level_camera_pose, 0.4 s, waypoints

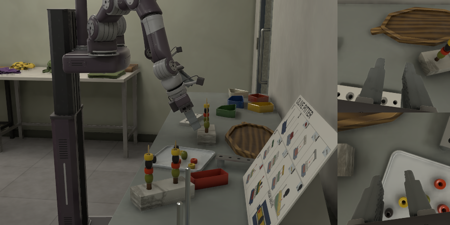R 92 374 1357, 47 88 6, 12 0 -99, 32. L 94 297 1774, 74 57 -34, -42 1 -91, 28. Base. Camera 1347, 0 24 97, 100 0 0
R523593589547588506512500401032 L524574694574557466458501409028 B500500500

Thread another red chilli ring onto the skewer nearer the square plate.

R522602568547588495490500400032
